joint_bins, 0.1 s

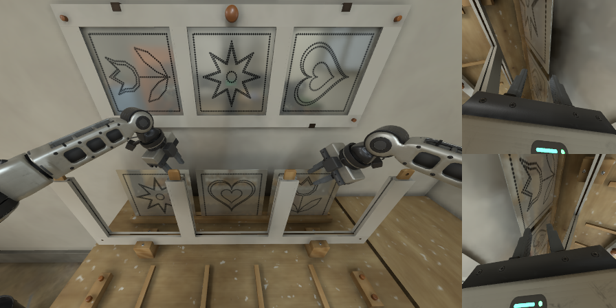R joints 77 66 -76 101 86 -61 -73, 526 -278 1048, 44 30 -85, -84 -21 -51, 31. L joints 77 41 -69 82 80 -80 -69, 575 195 1048, 27 -24 -93, 91 -26 33, 47. Torso joints 483. Base. Head 0 32. Camera 130 0 1379, 85 0 -52, 0 -100 0

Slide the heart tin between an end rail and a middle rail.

135 120 131 120 138 113 137 71 132 115 125 112 136 126 135 108 128 128 128 128 128 128
